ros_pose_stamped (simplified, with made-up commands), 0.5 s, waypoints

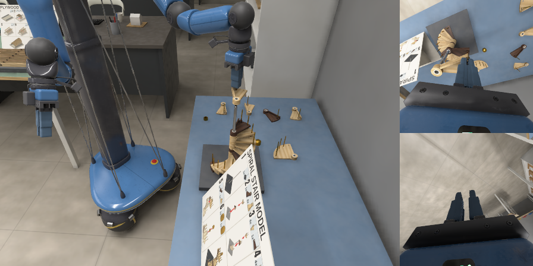R 396 -441 1058, 25 -43 -87, 96 -1 28, 16. L 688 100 1080, 0 0 -100, -10 100 0, 3. Base. Camera 1129 -614 1544, -50 59 -64, 77 64 -2
right_pose: {position: {x: 0.3959, y: -0.4412, z: 1.0584}, orientation: {x: 0.709, y: 0.656, z: -0.056, w: 0.252}}
right_gripper: {position: 0.0159}
left_pose: {position: {x: 0.6884, y: 0.0997, z: 1.0796}, orientation: {x: 0.049, y: -0.999, z: -0.001, w: 0.001}}
left_gripper: {position: 0.0029}
base: {forward: 0.0000, left: 0.0000, turn_left: 0.000}

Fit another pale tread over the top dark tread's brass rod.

right_pose: {position: {x: 0.3958, y: -0.4410, z: 1.0586}, orientation: {x: 0.709, y: 0.656, z: -0.056, w: 0.253}}
left_pose: {position: {x: 0.6882, y: 0.0990, z: 1.0200}, orientation: {x: 0.049, y: -0.999, z: -0.002, w: -0.003}}
left_gripper: {position: 0.0000}
base: {forward: -0.0002, left: 0.0001, turn_left: 0.000}
